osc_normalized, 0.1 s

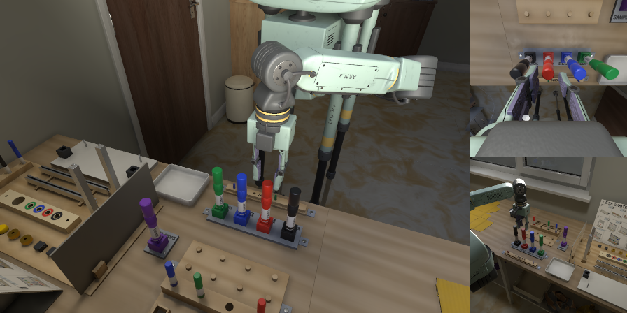R 603 148 936, 0 0 -100, 20 -98 0, 37. Base. Camera 1020 357 1355, -64 -46 -62, -57 82 -2

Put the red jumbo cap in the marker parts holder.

[0.000, 0.000, -0.031, 0.000, 0.000, 0.000, 0.41, 0.000, 0.000, 0.000]
